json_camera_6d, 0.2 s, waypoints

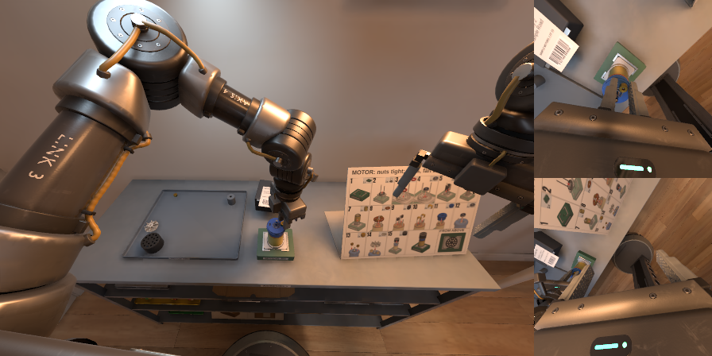R 299 52 313, 0 74 68, 70 48 -53, 110. L 51 126 520, 0 74 67, 39 62 -68, 20. Base. Camera 589, 0 -74 -68
{"right": {"position": [0.299, 0.052, 0.313], "rotation": [0.714, -0.472, 0.516, 0.700, 0.483, -0.527], "gripper": 0.110}, "left": {"position": [0.051, 0.126, 0.520], "rotation": [0.922, -0.260, 0.287, 0.387, 0.620, -0.682], "gripper": 0.020}, "base": [0.000, 0.000, 0.000]}

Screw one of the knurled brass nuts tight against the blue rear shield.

{"right": {"position": [0.299, 0.053, 0.312], "rotation": [0.714, -0.473, 0.516, 0.700, 0.482, -0.527], "gripper": 0.110}, "left": {"position": [0.050, 0.125, 0.521], "rotation": [0.758, -0.438, 0.482, 0.652, 0.509, -0.562], "gripper": 0.020}, "base": [0.000, 0.000, 0.000]}
